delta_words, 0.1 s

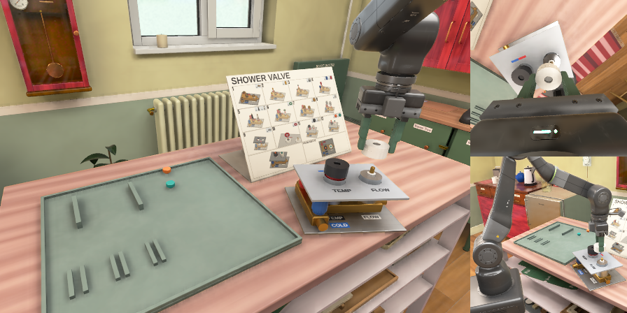R 314 246 562, -1 100 0, 98 1 -21, 50. Base. Camera 418, 1 45 89, 100 -3 0

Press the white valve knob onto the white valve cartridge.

R right 11 down 24 away 5 tipaway 0 close 10 B500500500
